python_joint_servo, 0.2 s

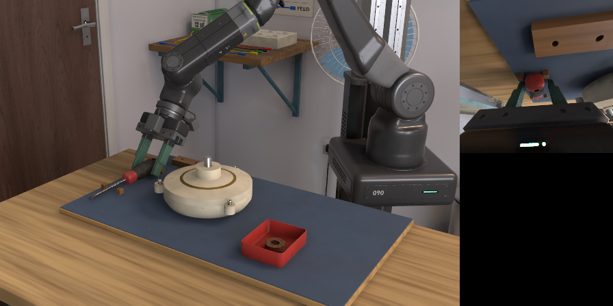R joints 79 48 75 43 35 -71, 223 -624 31, 47 -38 -79, 63 78 0, 48. Torso joints 430. Camera 1434 -517 529, -93 6 -36, 6 100 1
arm.servo_j([1.375, 0.839, 1.304, 0.756, 0.605, -1.248])
arm.gripper.move(0.048)
torso.move(0.430)

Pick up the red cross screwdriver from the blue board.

arm.servo_j([1.375, 0.845, 1.302, 0.761, 0.601, -1.252])
